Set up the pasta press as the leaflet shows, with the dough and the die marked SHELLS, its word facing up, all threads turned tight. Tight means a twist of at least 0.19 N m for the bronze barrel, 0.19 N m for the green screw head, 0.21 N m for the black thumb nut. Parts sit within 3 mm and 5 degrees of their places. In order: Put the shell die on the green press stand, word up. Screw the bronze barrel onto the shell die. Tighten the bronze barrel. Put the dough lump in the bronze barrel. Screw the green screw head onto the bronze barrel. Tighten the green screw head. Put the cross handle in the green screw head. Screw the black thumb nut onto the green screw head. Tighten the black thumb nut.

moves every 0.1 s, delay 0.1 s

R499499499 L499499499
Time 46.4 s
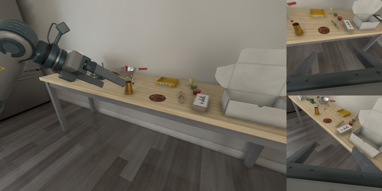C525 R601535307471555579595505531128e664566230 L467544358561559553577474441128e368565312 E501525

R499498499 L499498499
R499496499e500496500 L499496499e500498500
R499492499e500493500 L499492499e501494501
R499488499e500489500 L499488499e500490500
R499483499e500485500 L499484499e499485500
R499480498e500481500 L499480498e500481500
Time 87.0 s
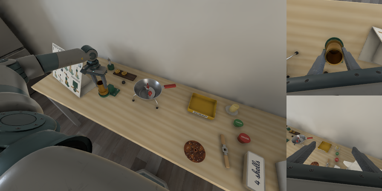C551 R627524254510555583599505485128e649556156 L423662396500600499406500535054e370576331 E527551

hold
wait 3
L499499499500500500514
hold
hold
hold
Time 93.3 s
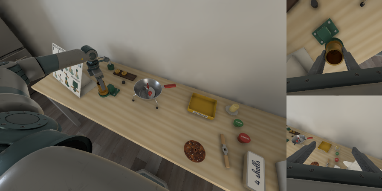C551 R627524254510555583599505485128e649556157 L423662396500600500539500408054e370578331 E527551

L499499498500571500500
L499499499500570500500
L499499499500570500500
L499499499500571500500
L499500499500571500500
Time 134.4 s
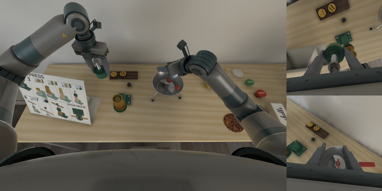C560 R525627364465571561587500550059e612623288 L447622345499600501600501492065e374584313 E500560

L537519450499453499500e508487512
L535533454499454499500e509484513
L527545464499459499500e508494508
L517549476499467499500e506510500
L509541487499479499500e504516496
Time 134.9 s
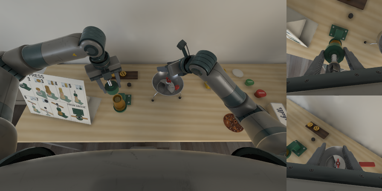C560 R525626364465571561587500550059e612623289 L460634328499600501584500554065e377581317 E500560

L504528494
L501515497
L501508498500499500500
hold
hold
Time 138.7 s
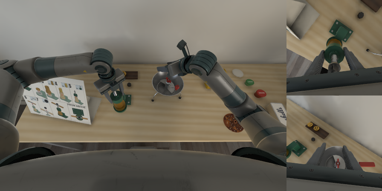C560 R525627364465571561587500550059e612623288 L461647327500600500576500565065e377587315 E500560

L500499499500514500500
L500499499500530500500
L500499499500549500500
L501499499500562500500
L500499498500569500500e498482506
L500499498500572500500
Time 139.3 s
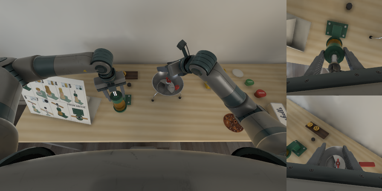C560 R525627364465571561587500550059e612623288 L461647327500600500599500513065e377582316 E500560

L500499498500573500500
L499499498500574500500
L499499498500574500500e499483505
L499499498500574500500
L499499498500574500500
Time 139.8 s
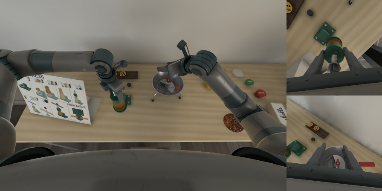C560 R525627364465571561587500550059e612623288 L461647327500600500559500419065e377575319 E500560

L498499499500574500500
L498499499500574500500e500482505
L498499499500574500500
L498499499500574500500
L498498499500574500500
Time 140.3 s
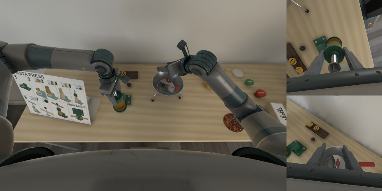C560 R525627364465571561587500550059e612623289 L461648326500600500456500410065e377569321 E500560

L498498500500574500500e501484504
L498498500500574499500
L498498500500574499500
L498498500500574500500e501483504
L499498500500574499500
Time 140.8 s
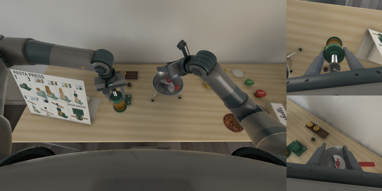C560 R525627364465571561587500550059e612623288 L461648326500600500400500496065e378563323 E500560

L499498500500574499500
L499498500500574499500e502484503
L499498500500571499500
L500498500500558499500
L500498500500542499500
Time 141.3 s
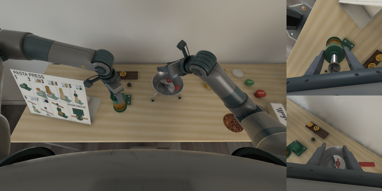C560 R525627364465571561587500550059e612624288 L461648326499600500448500585065e380557324 E500560

L500498500500524499500
hold
hold
hold
hold
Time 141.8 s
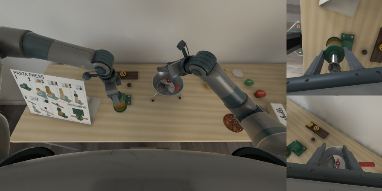C560 R525627364465571561587500550059e612624288 L461648326499600500474500597065e380556324 E500560

L500499499500500499513
hold
hold
hold
L500499499500496500500
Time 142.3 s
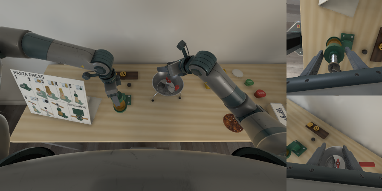C560 R525627364465571561587500550059e612624288 L461648326500600500475500597078e380556324 E500560

L500499499500477500500e501503500
L500499499500454500500
L500500499500438500500
L500499499500431500500e497512497
L500500498499429500500
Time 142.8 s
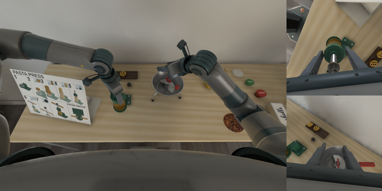C560 R525626364465571561587500550059e612623288 L461648326500600500423500564078e379559323 E500560

L500499499500429500500
L500500498500429500500
L500499499500429500500e497514496
L500499499500428500500
L500499499500428500500
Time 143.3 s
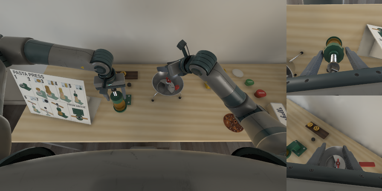C560 R525627364465571561587500550059e612623288 L461648326500600500406500465078e378565322 E500560

L500499499500428500500e498514496
L500499499500429500500
L500500499500429500500
L500500499500428500500e498515495
L500500499500428500500
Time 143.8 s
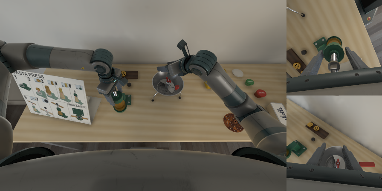C560 R525626364465571561587500550059e612623289 L461648326500600500483500401078e377571320 E500560

L500499499500428500500
L500499499500429500500e500513496
L500499499500429500500
L500499499500429500500
L500499499500428500500
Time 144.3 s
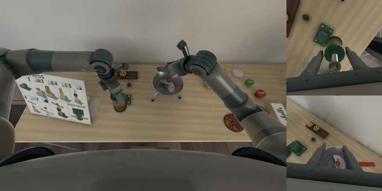C560 R525627364465571561587500550059e612623288 L461648326500600500570500428078e376576318 E500560

L500500499500428500500
L500500499500428500500e502516495
L500499499500429501500
L500499499500429501500
L500499499500429500500
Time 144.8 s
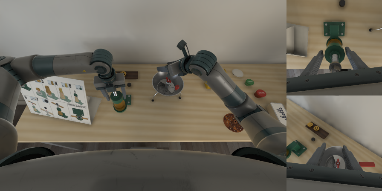C560 R525627364465571561587500550059e612623288 L461648326500600500594500534078e377585315 E500560

L500500499500430500500e502515495
L500499499500438500500
L500499499500448501500
L500499499500464500500
L500499499500478500473
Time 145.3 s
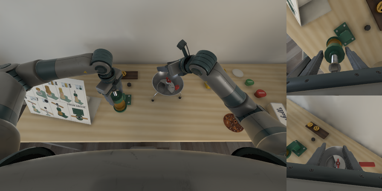C560 R525626364465571561587500550059e612623289 L461648326500600500536500593078e378590313 E500560

hold
hold
hold
L500500499500502500500
L500500499500515500500
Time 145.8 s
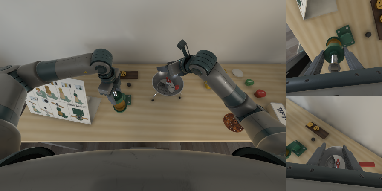C560 R525626364465571561587500550059e612623288 L461648326500600500528500596064e378591313 E500560

L500500499500531500500
L500500499500549500500
L500500498500563500500e498483506
L500500498501571500500
L500500498501574500500
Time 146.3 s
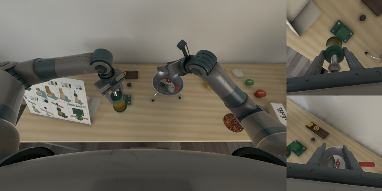C560 R525627364465571561587500550059e612623288 L461648327500600500583500556064e377586315 E500560

L499500498501574500500
L499500498500574500500e498482506
L499500497500573500500
L498500497500572500500
L498500497500572500500
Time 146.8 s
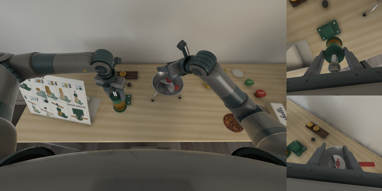C560 R525627364465571561587500550059e612623288 L461648327500600500593500463064e377581317 E500560

L498500498500572500500e498483505
L498500498500573500500
L497500498500573500500
L497500498500572500500
L497500499500572500500e500484504
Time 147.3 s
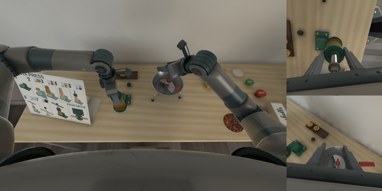C560 R525626364465571561587500550059e612623289 L461648326500600500503500400064e377573320 E500560

L497500499500572500500
L497500499500572500500
L497500500501572500500e500483504
L497500500501572500500
L497500500501572500500
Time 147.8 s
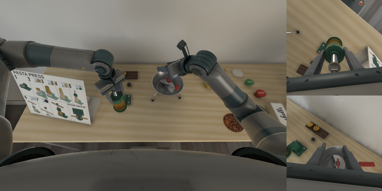C560 R525627364465571561587500550059e612623289 L461648326500600499414500448064e377566322 E500560

L498500500501572500500
L498500500501572499500
L498500501501572499500e504483504
L499500501500573499500
L499500500500573499500
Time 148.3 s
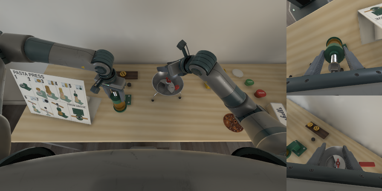C560 R525627364465571561587500550059e612623289 L461648326499600500413500549064e379560324 E500560

L499500500500570499500
L500500500500557499500
L500500500500542499500
L500500500500524499500
hold
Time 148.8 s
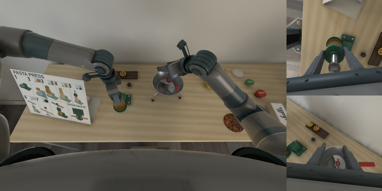C560 R525626364465571561587500550059e612623289 L461648326499600500472500596064e380556325 E500560

hold
hold
hold
L500500499500500500514
hold
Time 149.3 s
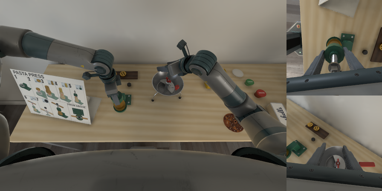C560 R525626364465571561587500550059e612623289 L461648327499600500475500597078e380556325 E500560

hold
hold
L501498499500496499500
L500498499500477499500e500501499
L500499499500454500500
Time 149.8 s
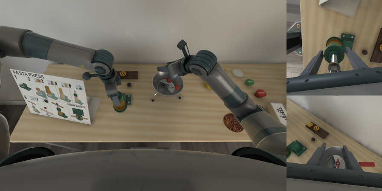C560 R525626364465571561587500550059e612623288 L461648326500600500472500596078e380556324 E500560

L500499499500437500500
L500500499500430500500
L500499499500428500500
L500500498500427500500e497515496
L500500498500427500500
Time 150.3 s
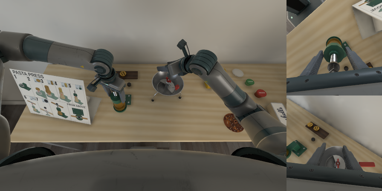C560 R525626364465571561587500550059e612623289 L461648326500600500407500536078e379560323 E500560

L500499499500427500500
L500500499499427500500
L500499500500427500500e497514496
L500499499500427500500
L500499499500427500500
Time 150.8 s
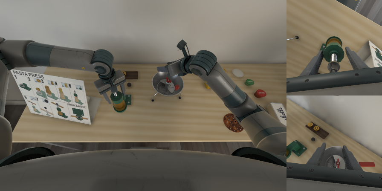C560 R525626364465571561587500550059e612623288 L461648326500600500431500428078e377568321 E500560

L500499499500427500500
L500499499500427500500e498514495
L499500499500427500500
L500500499500428500500
L500500499500428500500
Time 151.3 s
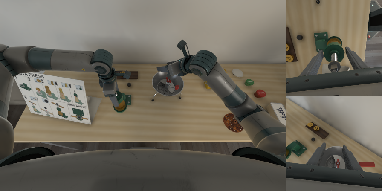C560 R525627364465571561587500550059e612623288 L461648326500600500530500405078e376575319 E500560

L500499499500427500500e500516495
L500499499500427500500
L500499499500427500500
L500500499500427500500e502516495
L500500499500429501500
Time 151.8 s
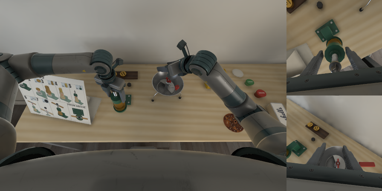C560 R525627364465571561587500550059e612623288 L461648327501600500598499480078e376582316 E500560

L500499499500437501500
L500499499500448500500
L500499499500463500500
L499499499500478500472e500503499
L500499499500489500500
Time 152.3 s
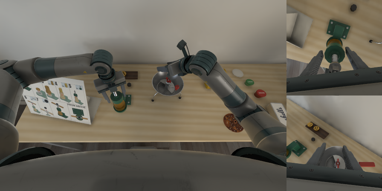C560 R525627364465571561587500550059e612623288 L461648326500600500587500548078e377587315 E500560

hold
hold
L499499498500503500500
L499499498500515500500
L499500498500531500500
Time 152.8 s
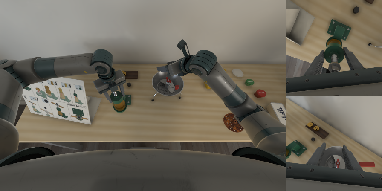C560 R525626364465571561587500550059e612623288 L461648326500600500588500548065e377586315 E500560

L499500498500548500500
L499500498501561500500e499484505
L499500498501569500500
L499500498501572500500
L498500498500573500500
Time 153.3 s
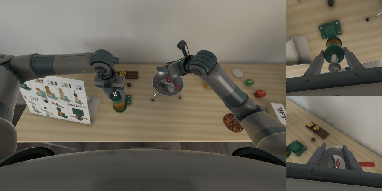C560 R525627364465571561587500550059e612623288 L461649327500600500594500467065e376581317 E500560

L498500498500573500500e500481506
L498500498500573500500
L498500498500573500500
L498500498500573500500
L498500499501574500500
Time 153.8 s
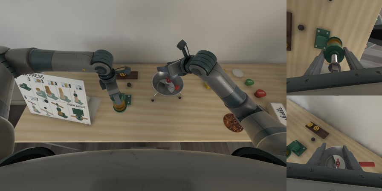C560 R525627364465571561587500550059e612623288 L461649326501600500518500402065e376574319 E500560

L497500499501574500500e502483505
L497500499501573500500
L497500499501573500500
L498500499501573500500
L498500500501573500500e502484505
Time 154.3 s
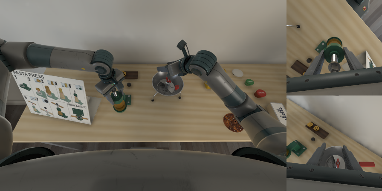C560 R525627364465571561587500550059e612623288 L461649326500600499423500437065e377568321 E500560

L498500500501573500500
L498500500501573499500
L498500500501574499500
L499500500501574499500e503484504
L499500500501573499500
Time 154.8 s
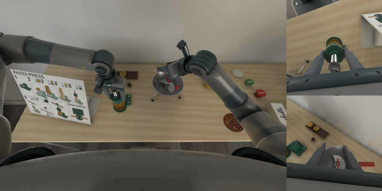C560 R525627364465571561587500550059e612623289 L461649326499600499407500536065e379561323 E500560

L499500500501571499500
L499499500500558499500
L499499500500543499500
L500499499500525499500
hold
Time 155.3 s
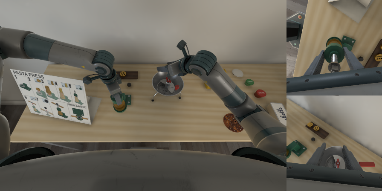C560 R525627364465571561587500550059e612623288 L461649326499600500458500591065e380557325 E500560

L500499499
hold
hold
L500499499500508499500
L500499499500513499500
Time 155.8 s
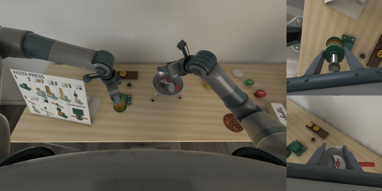C560 R525627364465571561587500550059e612623288 L461649326499600500462500593065e380557325 E500560

L500499499500515499500e501493501
L500499499500513499500
L500499499500509499500
hold
L500499499500503500500
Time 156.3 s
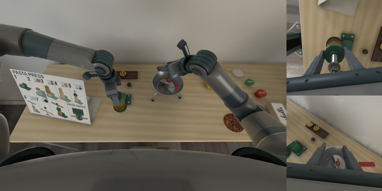C560 R525626364465571561587500550059e612623289 L461649326500600500477500597065e381554325 E500560

hold
hold
hold
L500499499500501500517
hold
hold
